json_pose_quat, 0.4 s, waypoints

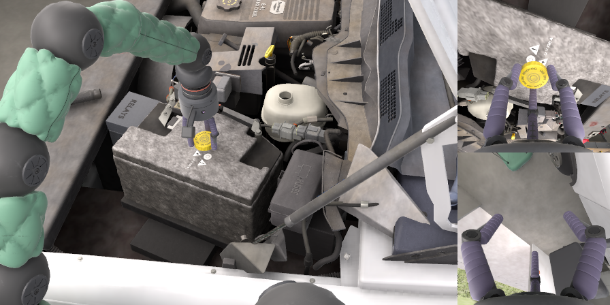R 492 56 1542, 0 0 -100, 0 100 0, 102. L 128 712 1233, 2 0 -100, -82 -57 -2, 49. Camera 518 -108 2148, -26 63 -73, 95 32 -5
{"right": {"position": [0.492, 0.056, 1.542], "rotation": [0.001, 0.000, -1.000, 0.001], "gripper": 0.102}, "left": {"position": [0.128, 0.712, 1.233], "rotation": [0.005, -0.886, 0.464, -0.008], "gripper": 0.049}}

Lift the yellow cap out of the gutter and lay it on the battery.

{"right": {"rotation": [0.000, 0.000, -1.000, 0.001]}, "left": {"position": [0.128, 0.712, 1.211], "gripper": 0.039}}
